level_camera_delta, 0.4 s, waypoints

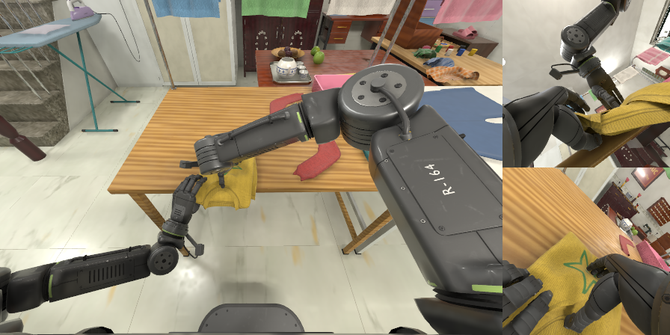R -78 448 373, 0 100 0, 15 0 99, 81, tips 13 -6 103, 17 89 104, 3 90 105, -10 90 102, -23 88 86. L -141 443 318, 33 26 91, -9 96 -25, 42, tips 13 -12 104, 17 -67 105, 3 -66 105, -11 -67 102, -22 -69 93. Base. Head 0 48. Camera 1247, 0 75 67, 100 0 0

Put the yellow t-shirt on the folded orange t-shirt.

R500500500t500500500i500500500m500500499l500500500 L500500500500500500487t500494500i500508500m500508500r500508500l499493498
